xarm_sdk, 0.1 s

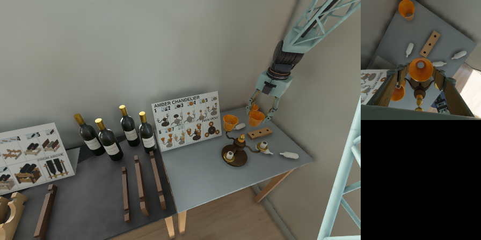R 779 -5 226, 2 0 -100, -51 -86 -1, 82. Base. Camera 59 233 780, 69 20 -69, 28 -96 0
arm.set_servo_cartesian([778.7, -4.6, 225.9, -179.3, -1.0, -30.6])
arm.set_gripper_position(396)
base.move(0.0, 0.0, 0.0)

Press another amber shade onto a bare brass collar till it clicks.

arm.set_servo_cartesian([728.7, -22.5, 240.9, -180.2, 0.1, -30.6])
arm.set_gripper_position(350)
base.move(0.0, 0.1, 0.0)
